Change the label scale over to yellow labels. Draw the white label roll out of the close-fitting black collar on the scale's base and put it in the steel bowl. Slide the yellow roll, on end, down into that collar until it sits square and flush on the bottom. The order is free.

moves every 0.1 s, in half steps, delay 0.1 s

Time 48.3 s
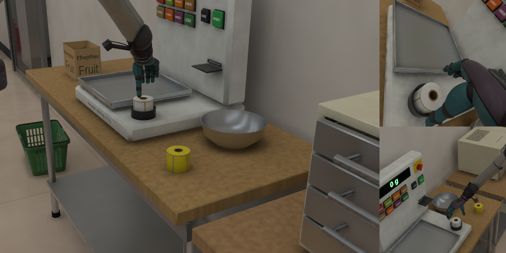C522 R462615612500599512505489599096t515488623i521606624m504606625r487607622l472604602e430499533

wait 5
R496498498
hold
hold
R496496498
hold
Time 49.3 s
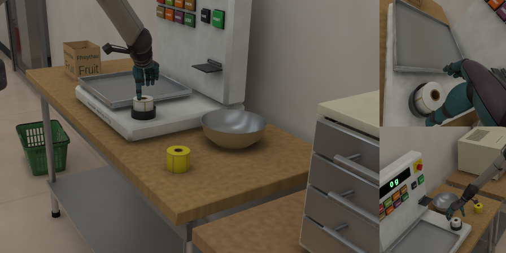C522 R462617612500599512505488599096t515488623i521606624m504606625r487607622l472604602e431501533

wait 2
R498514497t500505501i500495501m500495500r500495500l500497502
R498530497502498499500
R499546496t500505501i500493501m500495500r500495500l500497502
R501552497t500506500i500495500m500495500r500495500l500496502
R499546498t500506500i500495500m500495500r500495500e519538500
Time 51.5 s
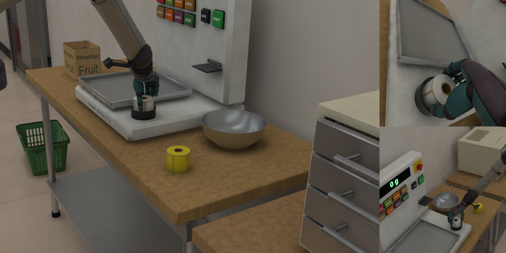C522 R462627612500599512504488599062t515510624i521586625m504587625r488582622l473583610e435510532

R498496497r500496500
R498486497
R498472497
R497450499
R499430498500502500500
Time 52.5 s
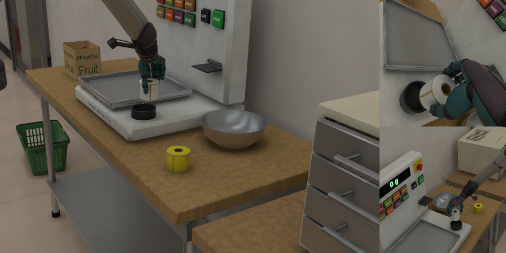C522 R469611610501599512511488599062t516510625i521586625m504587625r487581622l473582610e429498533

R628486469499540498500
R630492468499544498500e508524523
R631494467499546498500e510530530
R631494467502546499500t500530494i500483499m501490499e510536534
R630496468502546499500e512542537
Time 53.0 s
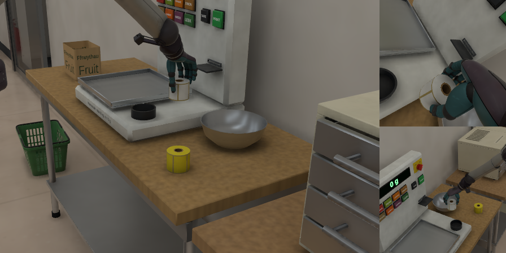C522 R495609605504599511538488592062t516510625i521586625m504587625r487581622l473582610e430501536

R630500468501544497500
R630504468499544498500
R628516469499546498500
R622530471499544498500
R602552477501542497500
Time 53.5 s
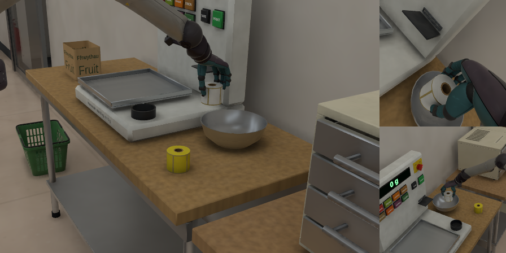C522 R521611599507599509564489576062t515510624i522586625m504587625r487581622l473582610e433512544

R577568483501536497500
R547570488501526497500
R524558494499518498500
R509538496
hold
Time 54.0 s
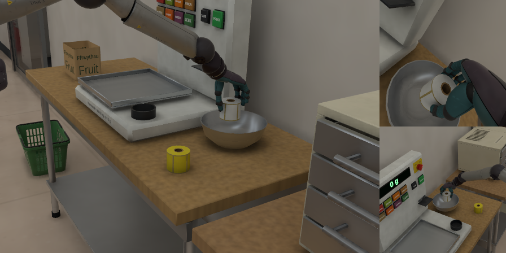C522 R534623596509599507578489561062t515510624i522586625m504587625r487581622l473582610e436530550

hold
hold
hold
hold
R496512498502500499500
R496528498t502530495i499482499r501497499
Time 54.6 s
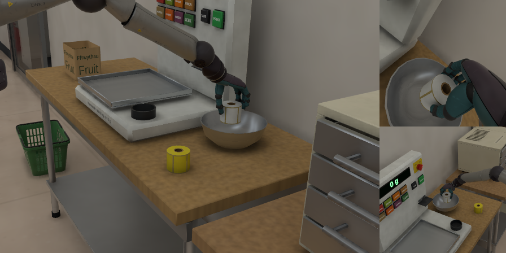C522 R535625596509599507579488560062t515510624i522586625m504587625r487581622l473582610e436533551

R496550498
R497564499502502499500
R497570499
R497566499
R497552499502500499500
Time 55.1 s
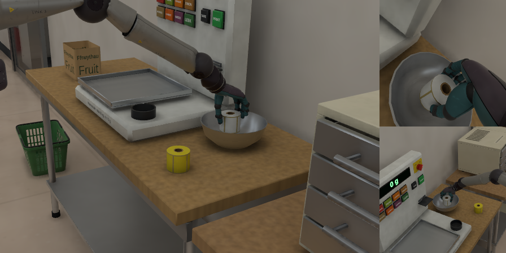C522 R535634596510599507579488560062t515510624i521586626m504587625r488580621l473582610e437541550

R496538498
R497524499
R496514498
hold
R496502498
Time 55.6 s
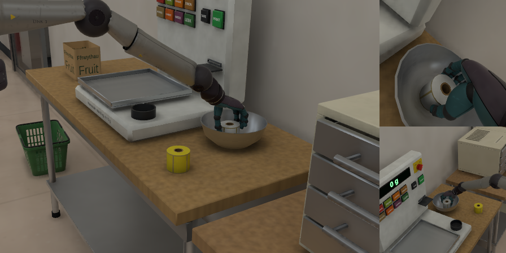C522 R535642596510599508579487560062t515510624i521586626m504587625r488580621l473582610e438549549

hold
hold
R497498499t501515499i499491500m500495500r500499500
Rt500499500i500499500m500499500r500499500
R497496499t500498500i500502500m500502500r500502500l500502500
Rt500497500i500504500m500504500r500504500l500505500
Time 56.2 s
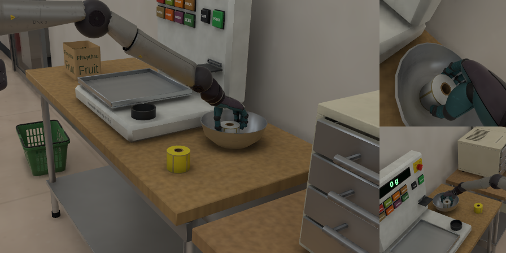C522 R535643596510599508579487560063t515509624i521586626m504587625r488581621l473582610e437549549

Rt500489500i500511500m500511500r500513500l500509499
Rt500481499i500517499m500516500r500520500l500514496
Rt500486499i500508500m500509500l500512495
Rt500495500i500503500l500508496
R498494497
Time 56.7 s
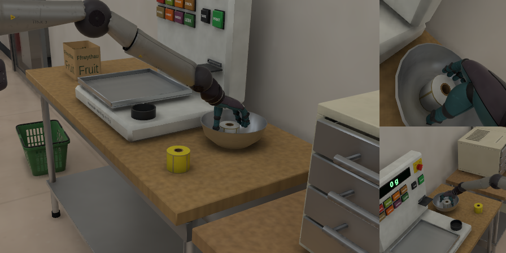C522 R535642596510599508579487560096t515490624i522603625m504603626r487600622l473596606e437549549

R496478498500498500500i500502499l499504498
R496456498498494501500
R495422496498488501500
R491396487497482502500
R474388464495478503500e497384478
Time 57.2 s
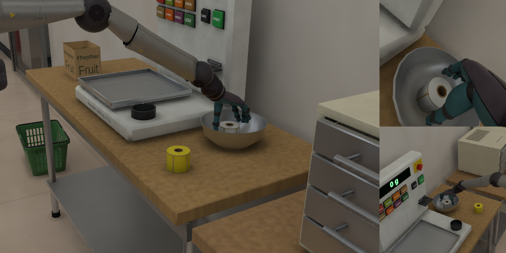C522 R534637596510599508578488562093t515491624i521598627m504602625r487602621l472599605e438544549

R452398438496476505500e494368458
R430426414496474505500e494368435
R416454400496472505500e495384415
R407476391494472506500
R404490389494472506500
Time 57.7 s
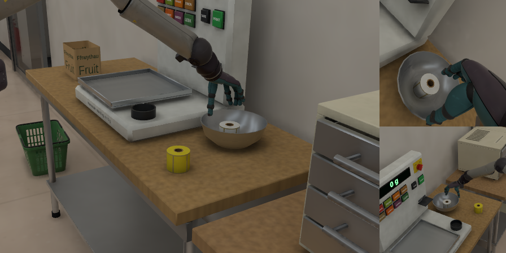C522 R526620585506600506567491574093t515491624i521597627m504602625r487602621l472599605e437520539

R403496387494472506500
R403500387493472504500
R404504386495472503500
R405514387496472505500
R414534396496474505500
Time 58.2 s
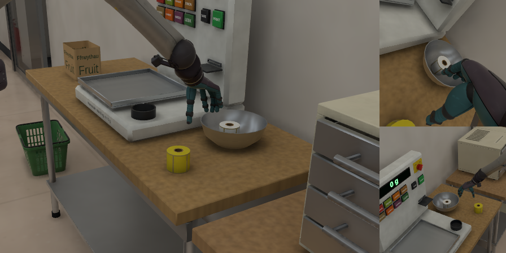C522 R508619563503600503552496585093t515491624i521597627m504602625r487602621l472599605e435505520

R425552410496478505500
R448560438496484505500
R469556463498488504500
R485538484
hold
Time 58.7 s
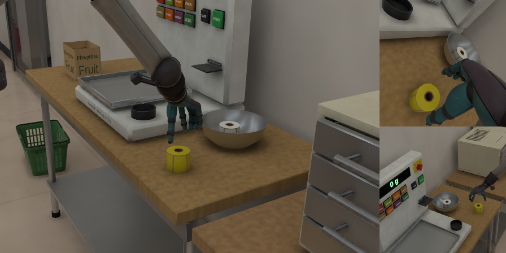C522 R495628547500600501540499592093t515491624i521597627m504602625r487602621l472599605e435506508

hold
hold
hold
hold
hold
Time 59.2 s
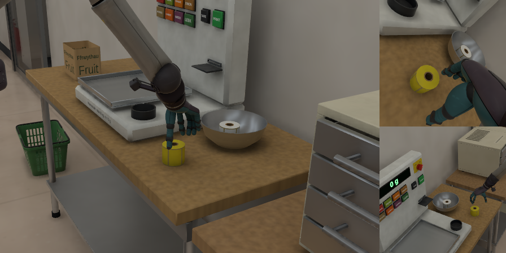C522 R494631546500600500538500592093t515491624i521597627m504602625r487602621l472599605e436508507

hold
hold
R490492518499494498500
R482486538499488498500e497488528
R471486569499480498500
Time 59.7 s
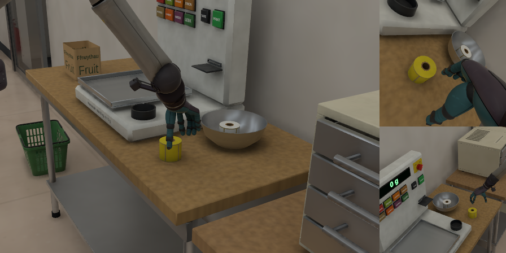C522 R494630546500600500538500593093t515491624i521597627m504602625r487602621l472599605e436508507

R464492588499474498500
R464502588500476500500
R470510572500482500500
R481510544
R488506522500494500500
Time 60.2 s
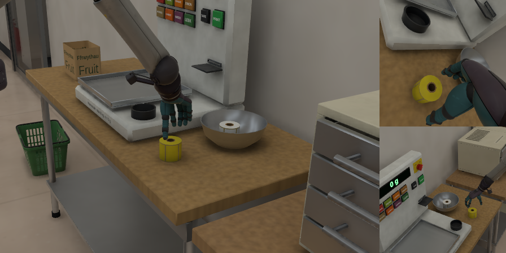C522 R488630561500600500524500597093t515491624i521597627m504602625r487602621l472599605e436507515

hold
R497498502
hold
hold
R499516498t500507501i500502499m500495500r500495500l500495502
R499534498i500502499
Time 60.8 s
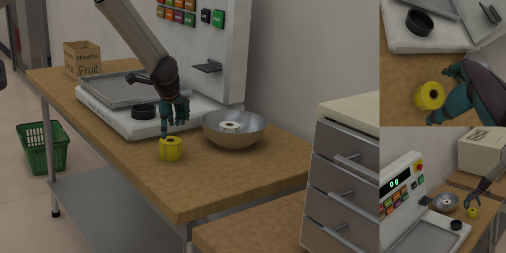C522 R487630564500600500522500598093t515491624i521597627m504602625r487602621l472599605e436508517

R499554498t500506500m500495500r500495500l500495502
R498560501t500503500i500504498m500495500r500494500l500494501
R497552499t500503500i500504498m500495500r500494500l499495501
R499540498t500504500i500508498m500495500r500494500l499497500
R499524498t500504500i500509498m500495500r500495500l499501499
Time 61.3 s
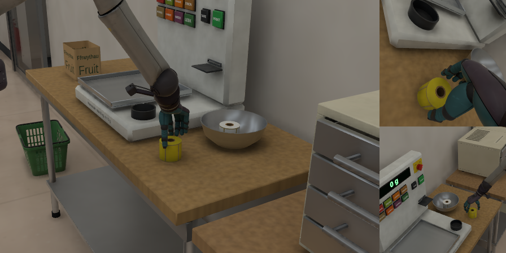C522 R487640564500600500522500598080t515500625i521595627m504593625r488593621l473585610e439515516

Rt500504500m500495500r500495500l499503498
Rt500504500m500495500r500495500l499504498
Rt500504500m500495500r500495500l499506498
Rt500504500m499500500r500495500l499508498
Rt500499500m500501500r500495500
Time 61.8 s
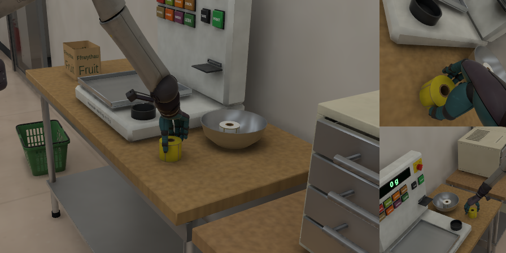C522 R487643564500600500522500598074t515506625i521602626m504587626r488585621l473583611e440518516

Rt500509500i500497501m500497500r500506500l499506498
Rt501521498i500491502m500493499r500508500
R497498499t501529496i500486503m500491499
Rt501525496m500489498
Rt500524496i500490501m501481498r500497500l500501500
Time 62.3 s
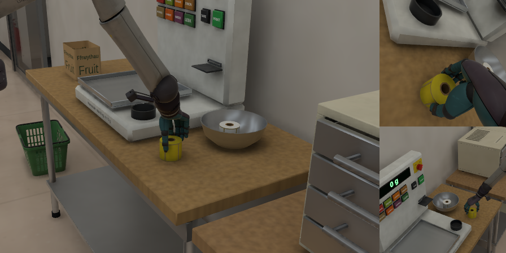C522 R487643564500600500522500598064t516513624i521594627m503590626r488589621l473588609e440518516

hold
Rm501482497
Rt500525495i499494500
R497494499
R497478499
R497454499500498500500
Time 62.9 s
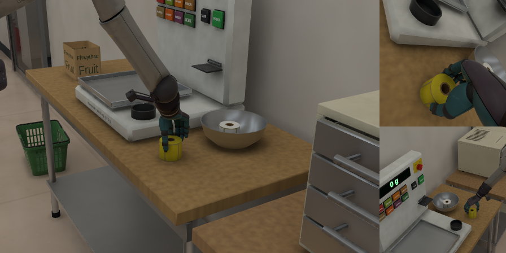C522 R487643564500600500522500598062t517513625i521590627m503589626r488586621l472589609e440518516

R497418499500496500500
R495390503501494502500t498525495m501482497e464418518
R489372519500492500500e454406528
R475372542501490502500e449408538
R458394575500488500500
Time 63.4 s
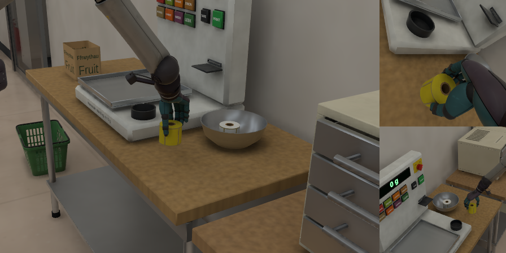C522 R487628564500600500519500598062t516513624i520590627m503589626r488586621l472589609e435506518

R445422598500490500500
R436454618500490500500
R433474627500490500500
R430488631501490502500
R427496633501488502500
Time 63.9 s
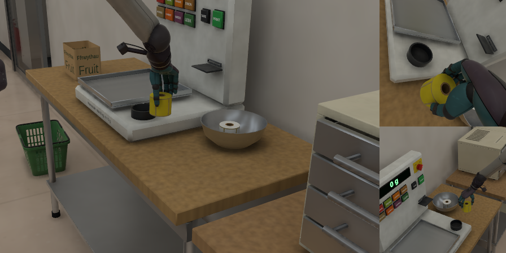C522 R478613583500600500512500599062t516513624i520590627m503589625r488586621l472589609e427494528

R428502628500490500500
R433510617502492499500
R447520592502494499500
R464526562
R480520532
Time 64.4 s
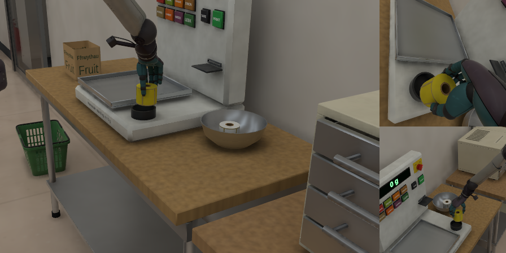C522 R465614608500600500506500600062t516513624i520590627m503589625r488586621l472589609e425496540

hold
hold
hold
hold
R497504499
R496510498500498500500t498525495
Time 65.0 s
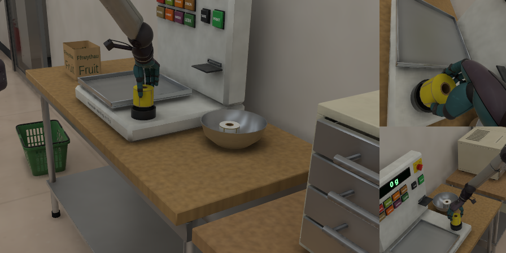C522 R462617612500600501505499600062t516513624i520590627m503589625r488586621l472589609e425498543

R496520498
R496528498
R496534498e512524511
R496534498e512524511
R499530498499500498500e511522510
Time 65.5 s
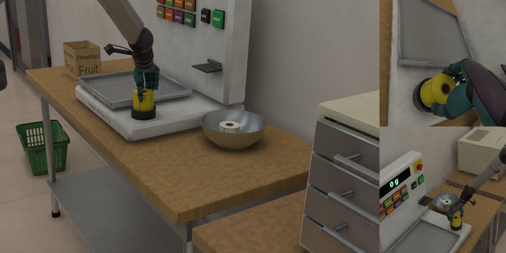C522 R462622612500600500504500600062t514513624i520590627m503589625r488586621l472589609e427501543

R499524498e511520502
R499518498
R498512497
hold
hold
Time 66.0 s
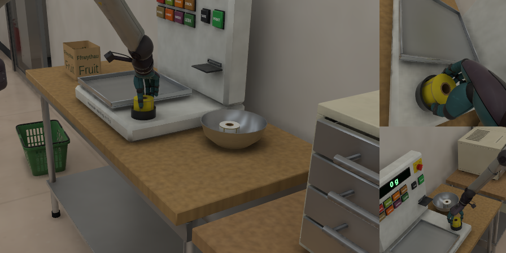C522 R462627612500600500504500600062t514513624i520590627m503589625r488586621l472589609e429505544

hold
Rt500512498i500497500m501490499
R497498499t501500500i500499500m500499500
R497492499t500498500i500502500m500502500r500502500l500502499
R497484499t500496500i500503500m500504500r500505500l500504499
R497466499t500485500i500507499m500510500r500512500l500509496
R498446497t500474497i500510498m500515500r500518500l500512494
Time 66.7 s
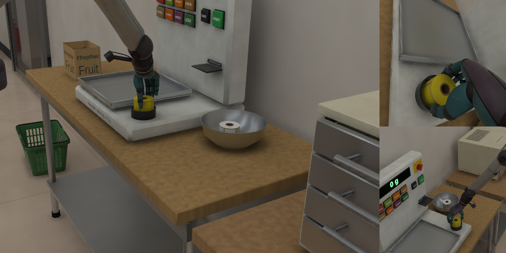C522 R462626612500600500504500600069t514509624i521593627m503593625r488590622l472592608e429504544

R498418494t500481498i500510498l499511495
R498396487m501506500
R496390472t501499500i500503499m501501500
R495398456
R494420451
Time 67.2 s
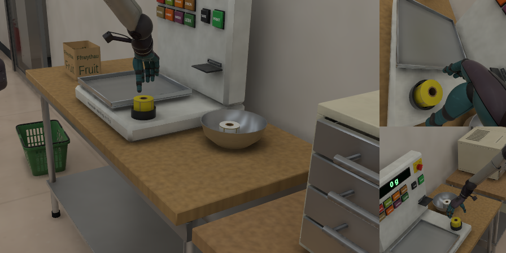C522 R462609609501600500504500600096t515487623i521604625m504607626r488606622l471605602e422493542

R496442457
R498466471
R497482485
hold
hold
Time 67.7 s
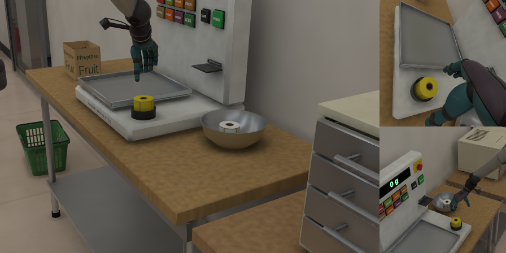C522 R462600603500600500504500600096t515487623i521604625m504607626r488606622l471605602e417485537

hold
hold
hold
hold
hold
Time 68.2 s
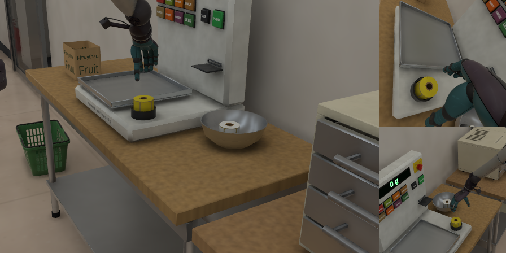C522 R462600603500600500504500600096t515487623i521604625m504607626r488606622l471605602e416484537

hold
hold
hold
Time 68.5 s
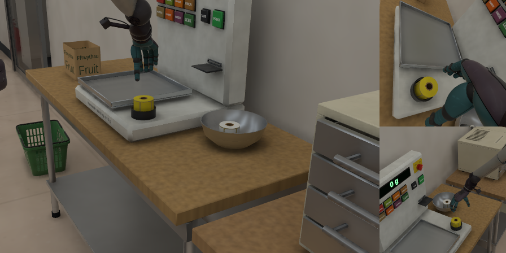C522 R462600603500600500504500600096t515487623i521604625m504607626r488606622l471605602e416484537

hold
hold
hold
hold
hold
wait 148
done
